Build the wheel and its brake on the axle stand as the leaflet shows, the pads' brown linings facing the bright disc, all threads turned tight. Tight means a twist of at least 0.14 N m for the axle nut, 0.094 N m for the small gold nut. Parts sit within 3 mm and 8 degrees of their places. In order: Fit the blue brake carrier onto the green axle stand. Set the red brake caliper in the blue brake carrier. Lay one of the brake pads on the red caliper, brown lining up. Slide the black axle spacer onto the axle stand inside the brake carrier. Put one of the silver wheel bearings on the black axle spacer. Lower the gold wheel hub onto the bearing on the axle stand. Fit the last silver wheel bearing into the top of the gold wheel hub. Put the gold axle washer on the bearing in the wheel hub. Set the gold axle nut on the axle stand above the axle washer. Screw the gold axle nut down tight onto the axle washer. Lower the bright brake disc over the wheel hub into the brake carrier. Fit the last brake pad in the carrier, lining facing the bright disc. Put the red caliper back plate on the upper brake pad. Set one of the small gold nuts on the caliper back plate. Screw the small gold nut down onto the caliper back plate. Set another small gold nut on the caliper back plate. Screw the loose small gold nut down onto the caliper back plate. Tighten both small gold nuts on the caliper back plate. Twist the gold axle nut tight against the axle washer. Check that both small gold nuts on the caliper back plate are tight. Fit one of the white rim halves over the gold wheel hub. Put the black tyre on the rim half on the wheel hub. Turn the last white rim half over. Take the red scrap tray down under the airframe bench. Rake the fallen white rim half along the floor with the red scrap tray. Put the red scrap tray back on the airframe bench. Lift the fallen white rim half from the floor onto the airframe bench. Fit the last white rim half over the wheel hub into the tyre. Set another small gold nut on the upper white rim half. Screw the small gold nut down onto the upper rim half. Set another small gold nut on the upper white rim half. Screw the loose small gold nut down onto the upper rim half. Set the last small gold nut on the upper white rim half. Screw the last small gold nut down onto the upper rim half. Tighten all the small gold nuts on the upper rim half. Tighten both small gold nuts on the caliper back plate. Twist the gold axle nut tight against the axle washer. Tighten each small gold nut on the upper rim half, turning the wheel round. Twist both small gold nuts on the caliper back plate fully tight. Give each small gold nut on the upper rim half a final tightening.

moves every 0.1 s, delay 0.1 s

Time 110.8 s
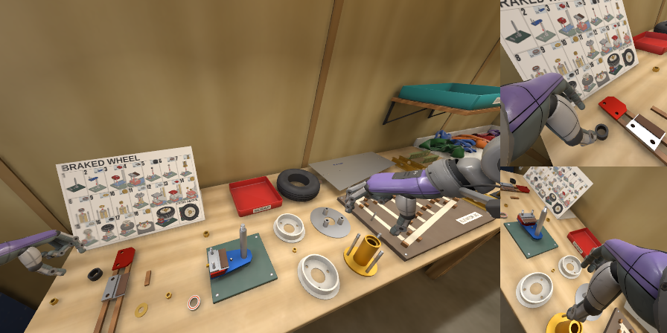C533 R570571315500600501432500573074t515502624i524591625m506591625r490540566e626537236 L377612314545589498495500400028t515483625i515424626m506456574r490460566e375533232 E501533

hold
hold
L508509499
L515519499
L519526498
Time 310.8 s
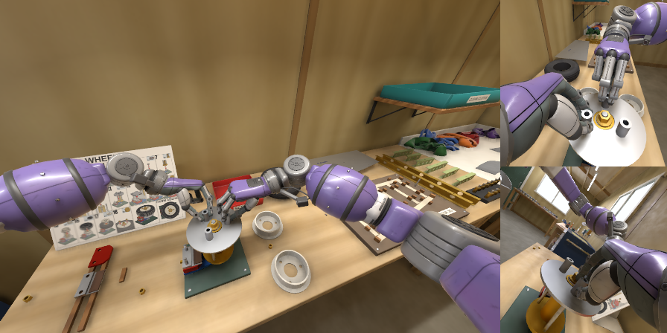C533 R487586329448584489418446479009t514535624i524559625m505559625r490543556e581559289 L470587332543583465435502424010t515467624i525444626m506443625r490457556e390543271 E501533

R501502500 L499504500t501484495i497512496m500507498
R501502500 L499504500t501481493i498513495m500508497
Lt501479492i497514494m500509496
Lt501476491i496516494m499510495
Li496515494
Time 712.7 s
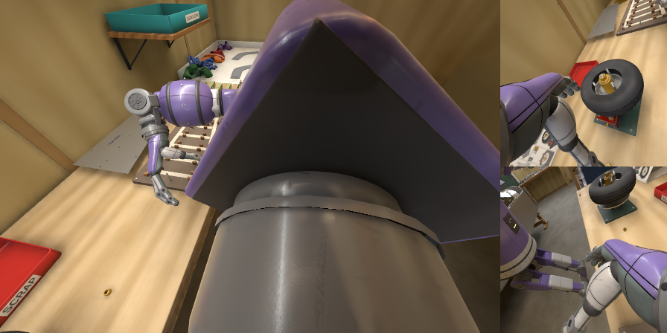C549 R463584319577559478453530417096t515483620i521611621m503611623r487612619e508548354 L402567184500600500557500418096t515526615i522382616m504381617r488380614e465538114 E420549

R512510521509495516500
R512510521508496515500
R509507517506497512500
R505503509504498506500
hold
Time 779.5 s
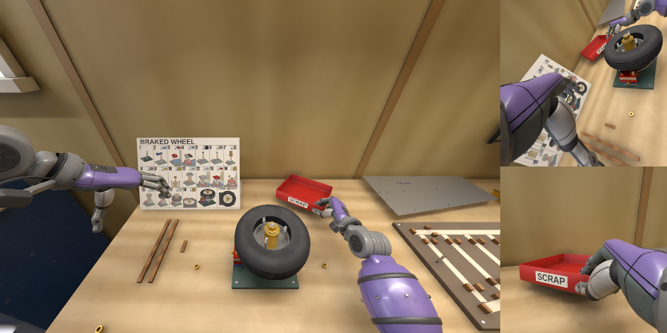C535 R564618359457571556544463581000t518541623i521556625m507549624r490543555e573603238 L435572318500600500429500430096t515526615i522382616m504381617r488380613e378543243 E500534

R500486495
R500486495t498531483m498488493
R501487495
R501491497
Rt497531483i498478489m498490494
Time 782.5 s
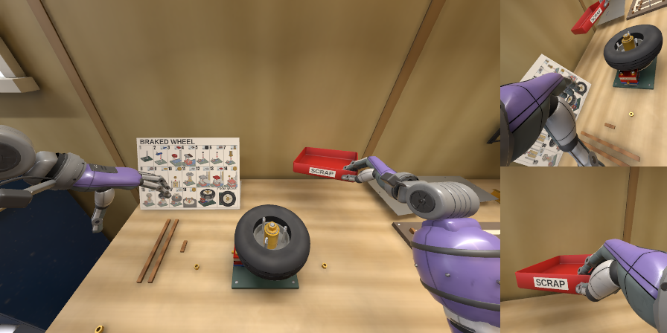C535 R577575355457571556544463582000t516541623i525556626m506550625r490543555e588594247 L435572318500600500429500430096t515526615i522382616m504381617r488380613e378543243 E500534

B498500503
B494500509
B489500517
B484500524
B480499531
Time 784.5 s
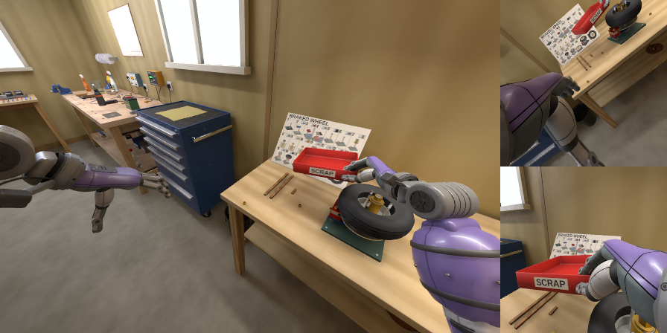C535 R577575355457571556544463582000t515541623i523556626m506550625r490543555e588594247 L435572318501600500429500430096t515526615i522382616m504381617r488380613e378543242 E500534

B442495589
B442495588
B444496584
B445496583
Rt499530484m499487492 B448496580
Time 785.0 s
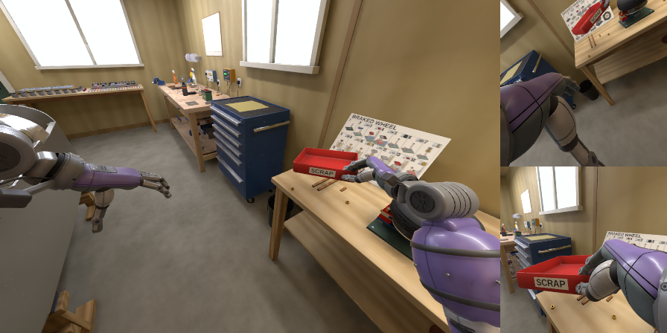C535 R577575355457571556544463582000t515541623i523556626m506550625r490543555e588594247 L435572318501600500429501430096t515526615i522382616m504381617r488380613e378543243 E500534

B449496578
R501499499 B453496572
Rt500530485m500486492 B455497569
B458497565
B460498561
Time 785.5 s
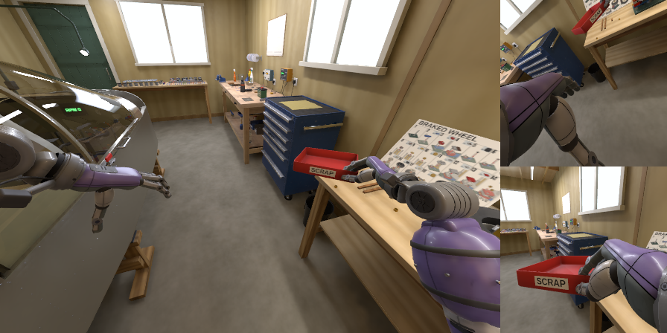C535 R576574355457571556545463581000t515541623i523556626m505550625r490543555e588594247 L435572318501600500429501430096t515526615i522382616m504381617r488380613e378543243 E500534

B464498555
B468499549
B472499543
B476499537
B481499529
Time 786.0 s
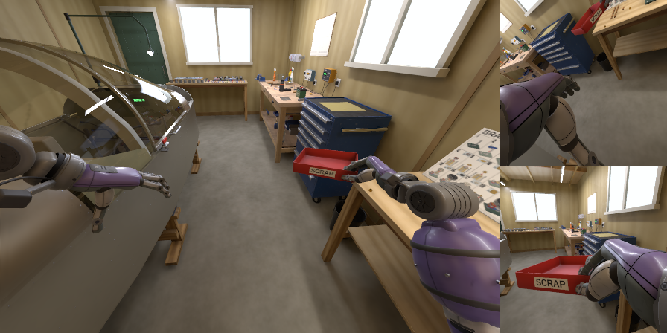C535 R576574355457571556544463582000t515541624i523556626m506550625r490543555e588594247 L435572318501600500429500430096t515526615i522382616m504381617r488380613e378543243 E500534

B485500522
B490500515
B495500508
hold
hold
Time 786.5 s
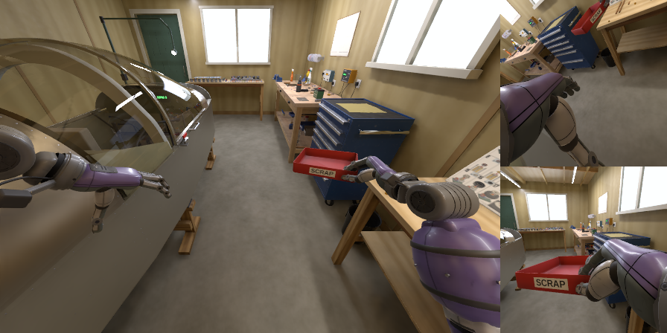C535 R577574355457571556544463581000t515541624i523556626m506550625r490543555e588594247 L435572318500600500429500430096t515526615i522382616m504381617r488380613e378543243 E500534

hold
hold
hold
Rt499530485i496477488m499487492 B500498500
B500493500
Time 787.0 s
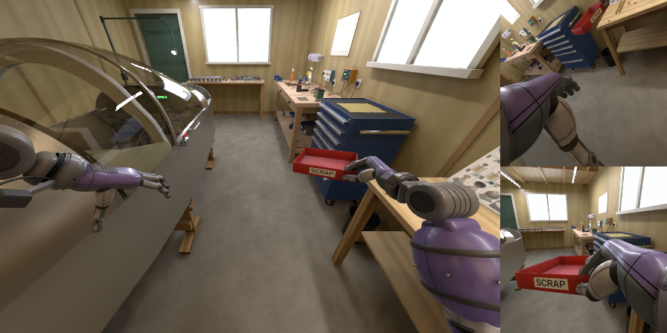C535 R576574355457571556544463582000t515541624i523556626m506550625r490543555e588594247 L435572318500600500429500430096t515526615i522382616m504381617r488380613e378543243 E500534

B500485500
B500477500
B500472500
B500468500
B500467500
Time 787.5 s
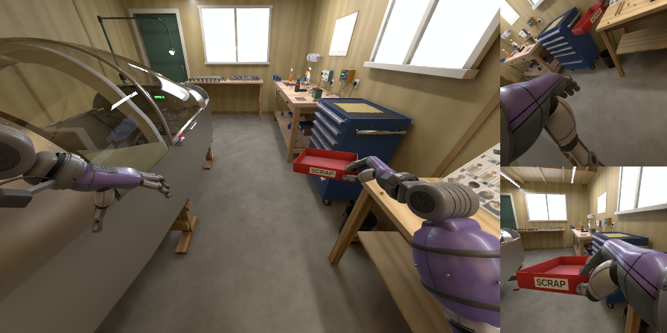C535 R576574355457571556544463581000t515541624i522556625m505550625r490543555e588594247 L435572318500600500429500430096t515526615i522382616m504381617r488380613e378543243 E500534

B500468500
B500470500
B500475500
B500482500
B500490500
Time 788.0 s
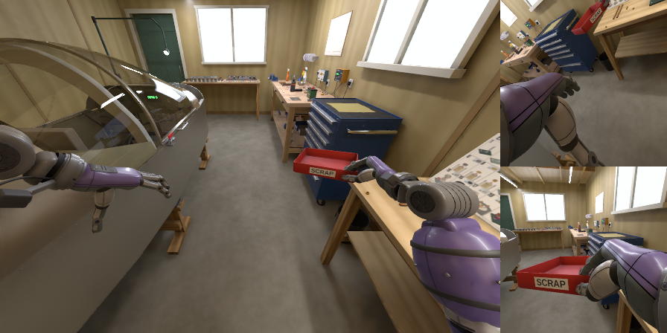C535 R576575355457571556545463582000t515541624i522556625m505550625r490543555e588594247 L435572318500600500429500430096t515526615i522382616m504381617r488380613e377543243 E500534

Rt498529486
hold
hold
hold
hold
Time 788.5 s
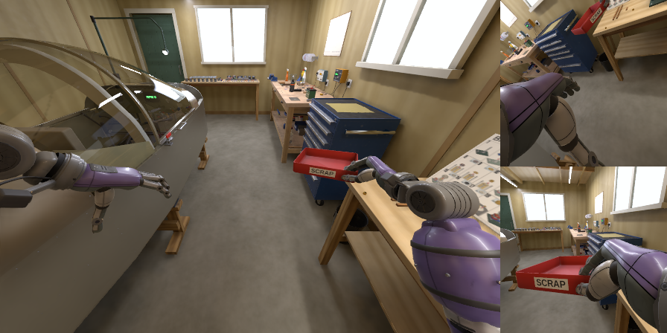C535 R577574354457571556544463582000t515540624i522556625m505550625r490543555e589594247 L435572318500600500429500430096t515526615i522382616m504381617r488380613e378543243 E500534

hold
hold
hold
Le503511503
Le507524506
Le511534509
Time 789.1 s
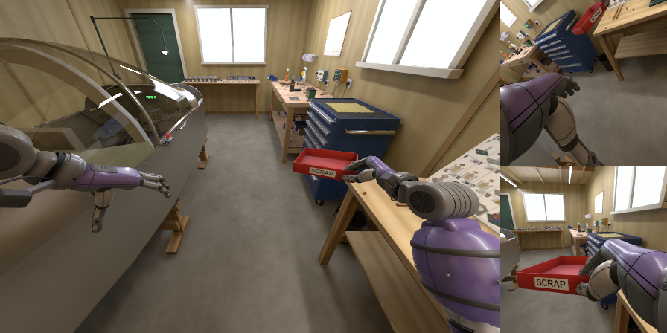C535 R576574355457571556544463582000t515540624i522556625m505550625r490543555e588594247 L435572318500600500429500430096t515526615i522382616m504381617r488380613e378545243 E500534

L500500500e514537511
Le518539513
Le522538515
Le526538517
Le528535518
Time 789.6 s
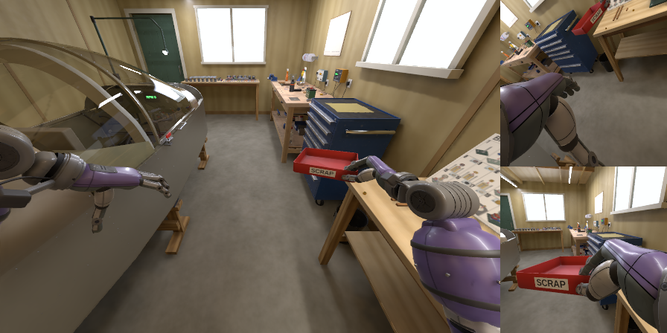C535 R576574355457571556544463581000t515540624i522556625m505550625r490543555e588594247 L435572318501600500429501430096t515526615i522382616m504381617r488380613e386564249 E500534

Le531532520
Le533528521
Le536526522
Le529518518
hold
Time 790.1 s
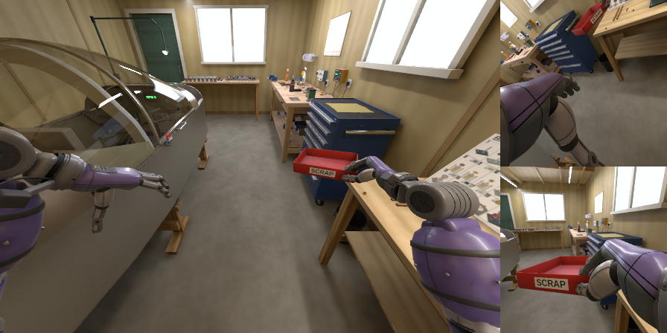C535 R576575355457571556544463582000t515540624i522556625m505550625r490543555e588594247 L435572318501600500429501429096t515526615i522382616m504381617r488380613e403580259 E500534

hold
hold
hold
hold
R500502500 L500502500
R500507500500500500500e501505500 L500507500e495504497
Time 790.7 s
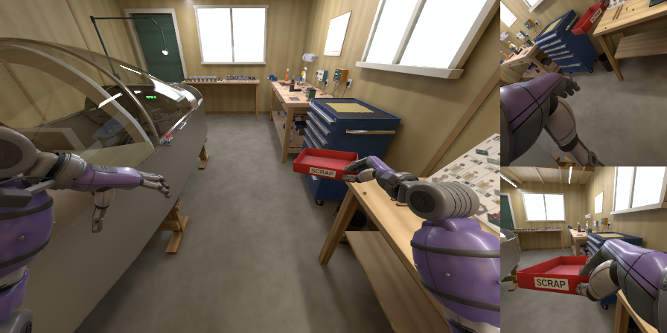C535 R576574354457571556544463582000t515540624i522556625m505550625r490543555e588594247 L435572318500600500429500430096t515526615i522382616m504381617r488380613e406582261 E500534

R500513500t497529486m499488493e503511500 L500513500499500500500e489507496
R500518499e504518501 L500518500e487511497
R500518499e504521501 L500519500e487515498
R500522500t497530485m497489494e503524501 L500522499e488518497
R500525500501500500500e502525500 L500525499e489519495
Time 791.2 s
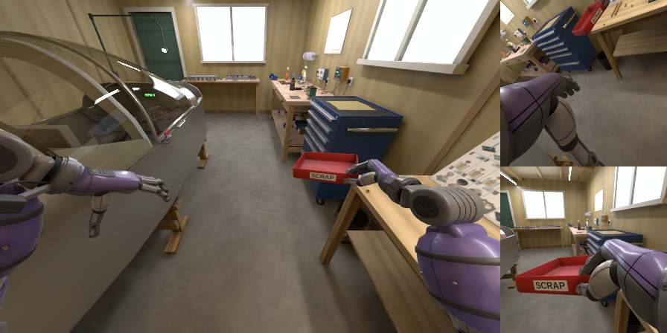C535 R576575351457572555544464582000t515540624i522555625m509550625r490543555e590594244 L435572315500600499429499430096t515526615i522382616m504381617r488380613e401580256 E500534

R500526500e501525499 L500526500e490519494
R500523500e502523499 L499525500e491518495
R500520500e502522500 L500522500e493518497
R500520499e502522501 L500521500e494517498
R500520499m497488493e501521501 L500520500e494517499
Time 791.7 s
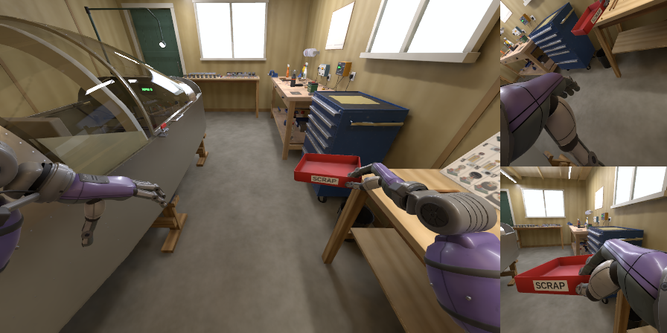C535 R576576347457572555544464582000t515540624i522555625m508550626r490543555e591594239 L435573311500600499429499430096t515526615i522382616m504381617r488380613e396577249 E500534

R500521500e501522500 L499521500e494517498
R500520500t498529485m499487492e502521501 L500520500e494517498
R500521500e502521500 L500521500e494517498
R500521500e501521500 L500522500e495517497
R500522500e500521499 L500523500e495518496
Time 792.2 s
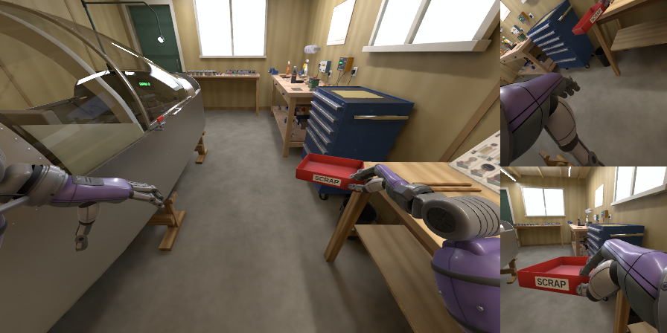C535 R576575345457572555544464582000t514540624i521556625m504550625r490543555e592593237 L435572308500600499429499430096t515526615i522382616m504381617r488380613e393574246 E500534

R500520500e500520500 L500521500e495517497
R500520500e501520500 L500521500e495516497
R500521500e501521499 L500522500e495517496
R500522500e501521499 L500523500e495517496
R500520500e501521500 L500521500e495516497
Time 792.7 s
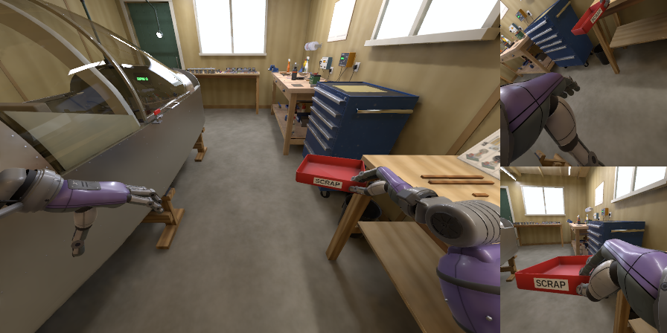C535 R576575342457572555544464582000t514540624i522555625m505550625r490543555e592593234 L435572306500600499429500430096t515526615i522382616m504381617r488380613e391572242 E500534

R500520500e501521500 L500521500e495516498
R500521500e501521500 L500521500e495516497
R500521500e501522499 L500521500e495516497
R500520499e501521499 L499521500e495515497
R500521499e501521499 L499522500e494515496
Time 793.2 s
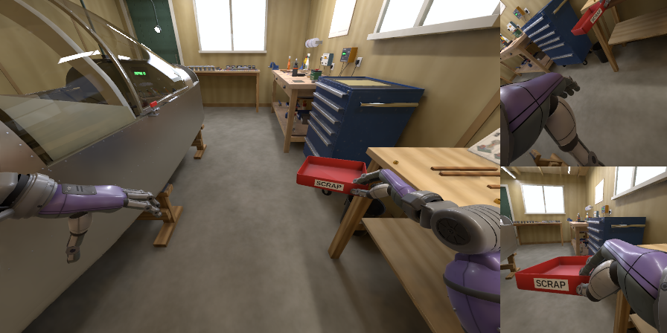C535 R576575340457572555544464582000t514540624i522556625m505550625r490543555e593593231 L435572303500600499429500430096t515526615i522382616m504381617r488380613e388569238 E500534

R500520500501500500500e502521500 L500521500e494514496
R500517500e503520502 L500517500e493512498
R500512500e504519504 L500513500501500500500e492510500
R500508500e503513502 L500508499e493504498
Re502506500 Le495498497
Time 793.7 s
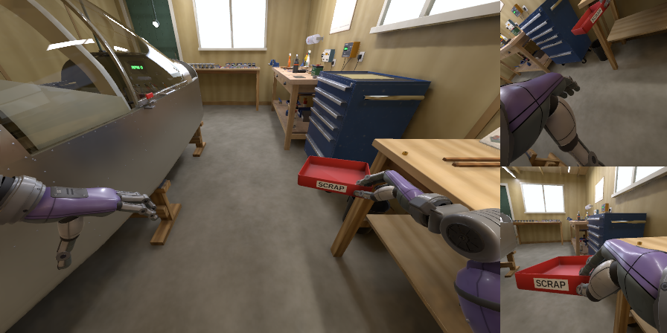C535 R576573336457572555544463582000t514540624i522556625m505550625r490543555e594591228 L435570300500600500429500430096t515526615i522382616m504381617r488380613e384564233 E500534

R500499499502500500500
hold
hold
hold
R500515500 L500515500
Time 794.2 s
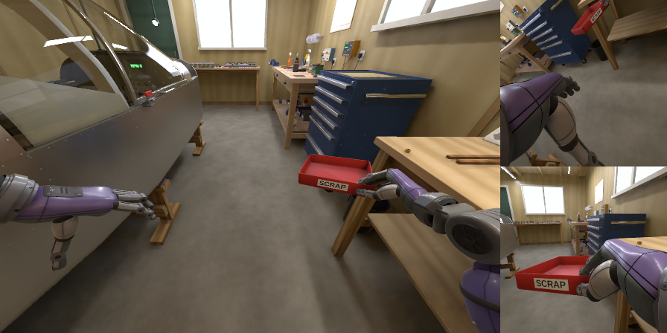C535 R576572336457571556544462581000t514540624i522555625m505550625r490543555e595591228 L435569299500600500429500430096t515526615i522382616m504381617r488380613e383562232 E500534

R500529500t498528486i497477488 L500530500
R500540500 L500540500
R500542500 L500543500
R500544499 L500544500
R500543499 L500544499
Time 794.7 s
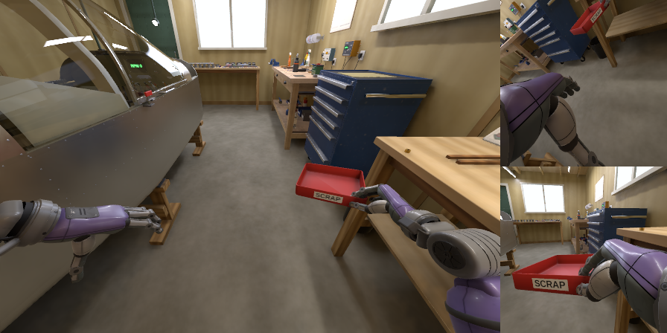C535 R576586336457571556544463581000t514540624i523555625m505550625r490543555e590595221 L435584299500600500429500430096t515526615i522382616m504381617r488380613e387570226 E500534

R500540499 L500540499
R500534500 L500534500
R500519500 L500519500
L500507500
hold
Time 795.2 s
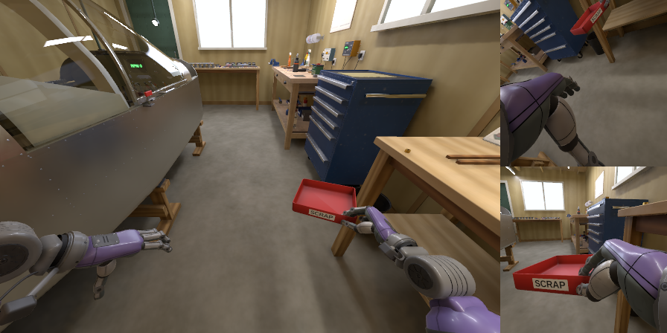C535 R576605335457571556544463581000t514540624i523555625m505550625r490543555e586597216 L435602299500600500429500430096t515526615i522382616m504381617r488380613e391576218 E500534

hold
R500500500
R500503500500500500500 L500503500
R500509500e501508500 L500509500e495502500
R500516500e502516500 L500516500e491505500
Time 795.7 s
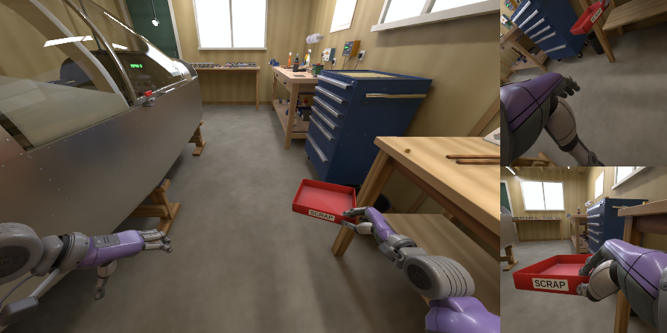C535 R576605336457571556544463581000t514540624i523555625m505550625r490543555e586597216 L435602299500600500429500430096t515526615i522382616m504381617r488380613e391577218 E500534

R500521500e502522500 L500521500e490510501
R500524500e502523500 L500525500e492513500
R500529500e501524499 L500529500499500500500e494516499
R500526500e501523500 L500526500e495516500
R500524500e501523500 L500524500e496517500
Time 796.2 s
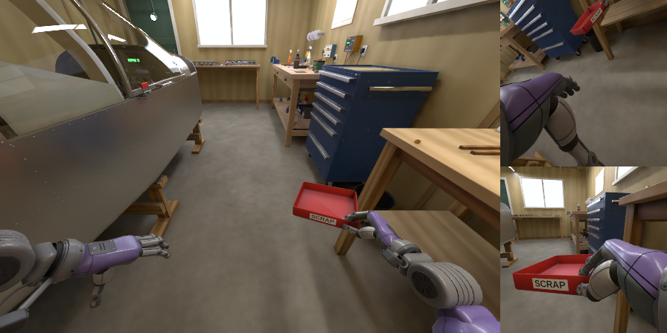C535 R576606332458572555544463582000t514540624i523555625m505550625r490543555e587596212 L435603295500600499429500430096t515526615i522382616m504381617r488380613e387570215 E500534

R500522500e501523500 L500523500e496517500
R500520500e501522501 L500521500e497517500
R500520500e501522501 L500520500e497517500
R500520500e502521500 L500520500e498518500
R500520499e502522500 L500521500e498519500
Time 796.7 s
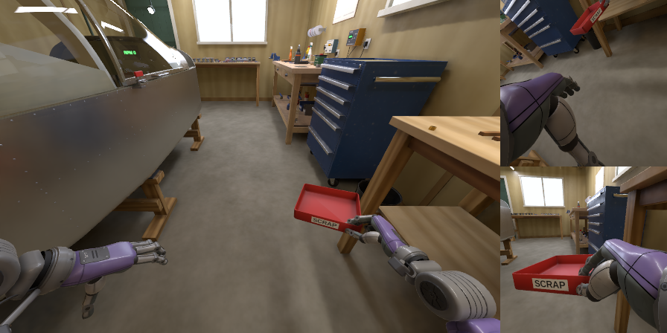C535 R576604328457572555544463582000t514540624i523555625m505550625r490543555e588595208 L435601291500600499429499430096t515526615i522382616m504381617r488380613e385566211 E500534

R500519500e501522500 L500520501e498519500
R500519500e501521501 L500519500e498517500
R500520500e501520500 L500521500500500500500e499518499
R500519500e501520500 L500520500e499518499
R500519500e500520500 L500521500e500518498
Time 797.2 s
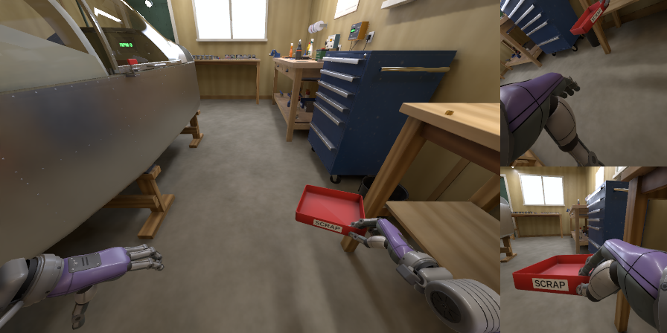C535 R576603324458572555544463582000t514540624i523555625m505550625r490543555e588593204 L435600287500600499429500430096t515526615i522382616m504381617r488380613e385563207 E500534

R500519500e500518499 L500520500501500500500e500516498
R500518500e500516499 L500519500e500515498
R500516499e501515499 L500517500e499513499
R500514499e501514499 L500514499e499511500
R500509499e500508499 L500509499e498505499
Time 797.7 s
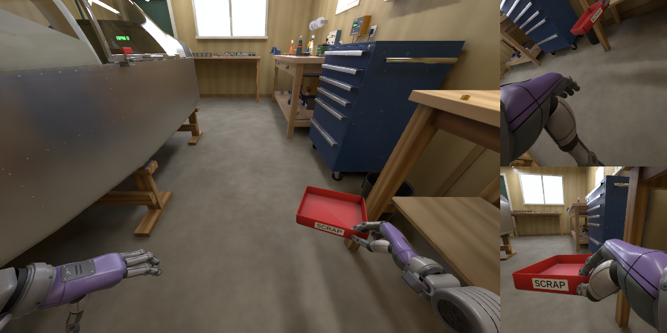C535 R576602321457571556545463582000t514540624i523555625m505550625r490543555e589592201 L435600284500600500429500430096t515526615i522382616m504381617r488380613e384562203 E500534

L500504500e499500500
R500500500 Le499498500
hold
hold
hold
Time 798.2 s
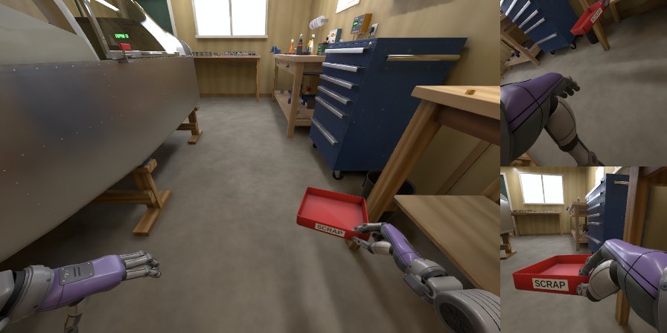C535 R576602320457572555544463582000t514540624i523555625m505550625r490543555e589592200 L435600284500600500429500430096t515526615i522382616m504381617r488380613e384560203 E500534

R501502500501501501500 L500502500499499499500
R503504501 L501503500498499498500
R506507501502503501500 L502505500497498497500
R508511502502504502500 L503507500496497496500
R511517501502506503500 L504510500495496494500
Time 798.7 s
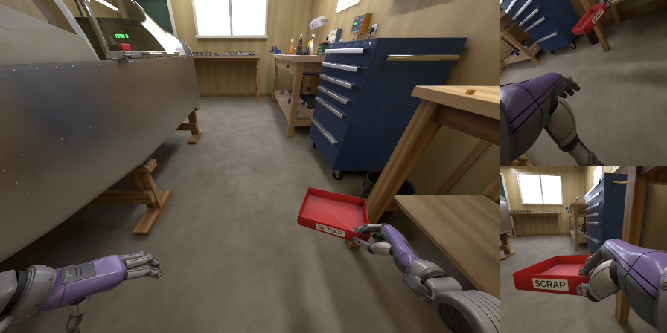C535 R578604320458571557546463580000t514540624i523555625m505550625r490543555e588592200 L436601284503600498430500429096t515526615i522382616m504381617r488380613e384560203 E500534

R513521501503507503500 L506511500494495492500
R516526500503509503500t499528486 L508514500492494491500
R518532499503510503500 L509516500490493490500
R520539496503511503500 L511518500489492489500
R520543492503512502500 L513518499488492489500
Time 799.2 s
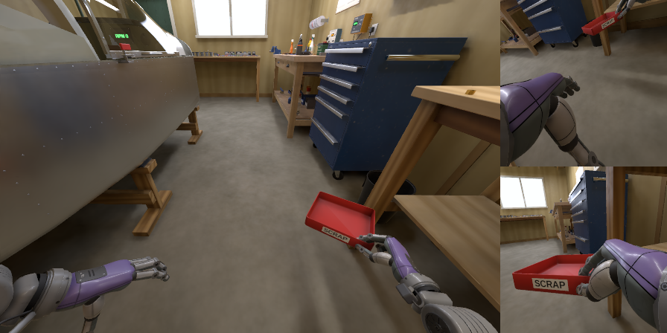C535 R585616321462566565559463572000t514540624i523555625m505550625r490543555e580596198 L440607283517597485437500422096t515526615i522382616m504381617r488380613e385563205 E500534

R519544488503512501500 L515518499488493489500
R518545486503512501500 L516519499487493488500
R517542484502511500500 L517518500487493489500
R518542481502511499500 L518518499486494489500
R518540478502511499500 L519518499486494490500
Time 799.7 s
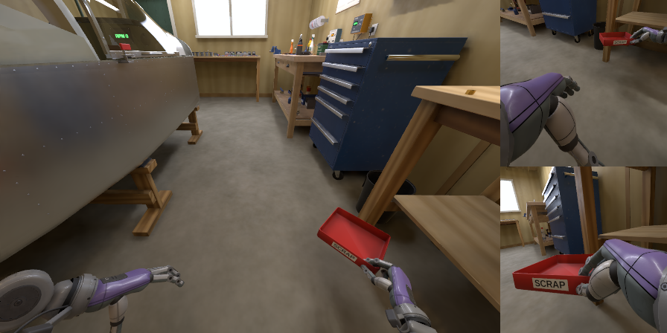C535 R596639315475563574573462557000t514540624i523555625m505550625r490543555e570599197 L448616282540586468448492415096t515526615i522382616m504381617r488380613e388570209 E500534

R518539476502512498500 L519518499486494490500
R520537474501512498500 L521518499486494490500
R521533473501512498500 L522517498485495491500
R521530471501513498500 L523517498485495491500
R521526470500513497500 L523517498484495492500
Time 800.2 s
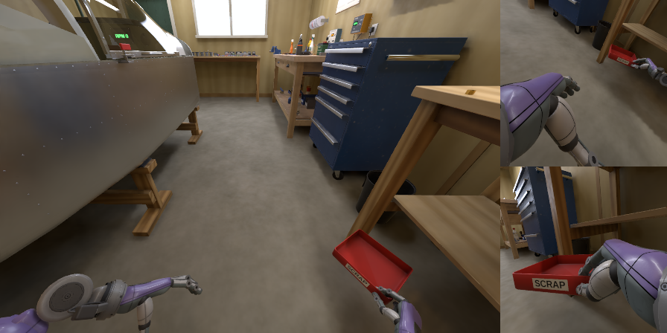C535 R606659303493562578582459540000t514540624i523555625m505550625r490543555e565601199 L460625281558566452454478414096t515526615i522382616m504381617r488380613e396580214 E500534

R523522470500513497500 L524518498484495492500
R523518470500513498500 L525517498483496493500
R522514471501513499500 L525517497483497494500
R522512470501514499500 L526517496483497495500
R522510470501514498500 L525517496483497496500
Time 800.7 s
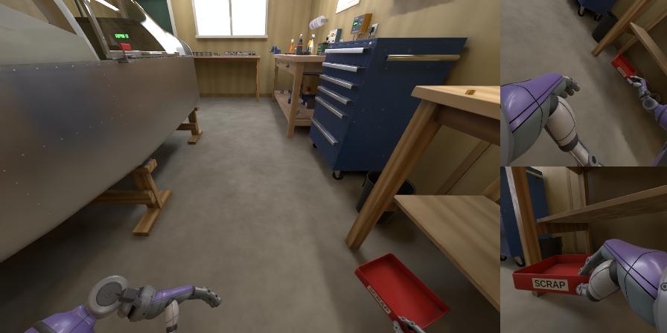C535 R619670287513562578588457520000t514540624i523555625m505550625r490543555e561602201 L473633279569541440456459420096t515526615i522382616m504381617r488380613e405589219 E500534

R521509469501514498500 L526518496482498497500
R519508470500513499500 L525518496482498498500
R518506470500513499500 L523518495482498500500
R517505470501513499500 L521519495482499501500
R517505468501514499500 L520520496482499503500
